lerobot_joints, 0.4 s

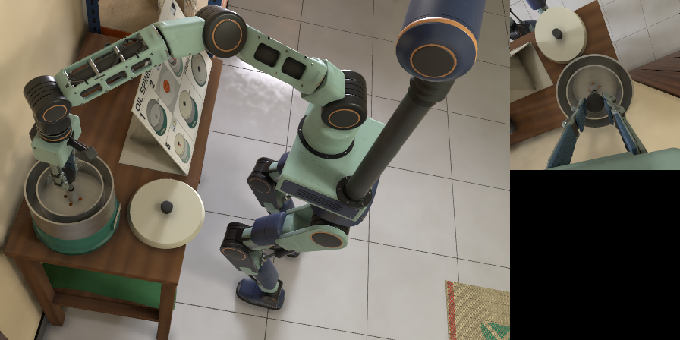R joints -16 56 44 58 -36 78 -132, 550 374 224, 0 0 -100, -9 100 0, 36. Torso joints 336. Base. Camera 122 874 1375, 3 -52 -86, -93 -33 17
{"j1.pos": -16.0, "j2.pos": 56.3, "j3.pos": 44.1, "j4.pos": 57.7, "j5.pos": -36.2, "j6.pos": 78.2, "j7.pos": -132.4, "grip.pos": 26, "t1.pos": 335.8, "forward.pos": 0.0, "left.pos": 0.0, "turn_left.pos": 0.0}

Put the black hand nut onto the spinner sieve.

{"j1.pos": -15.8, "j2.pos": 56.4, "j3.pos": 43.9, "j4.pos": 58.5, "j5.pos": -36.2, "j6.pos": 77.4, "j7.pos": -132.1, "grip.pos": 19, "t1.pos": 335.8, "forward.pos": -0.1, "left.pos": -0.1, "turn_left.pos": 0.0}
